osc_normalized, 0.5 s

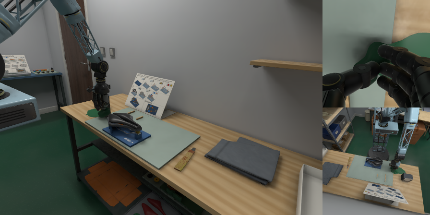R 651 184 88, -1 0 -100, 12 99 0, 0, tips 0 -6 171, 30 11 177, 0 14 175, -30 13 178. Base. Camera -36 -726 514, 79 50 -36, 55 -84 4

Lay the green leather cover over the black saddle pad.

[0.010, -0.186, -0.221, 0.000, 0.000, 0.000, 1.00, 0.000, 0.000, 0.000, 0.000, 0.000, 0.000, 0.000, 0.000, 0.000, 0.000, 0.000, 0.000, 0.000, 0.000, 0.000]
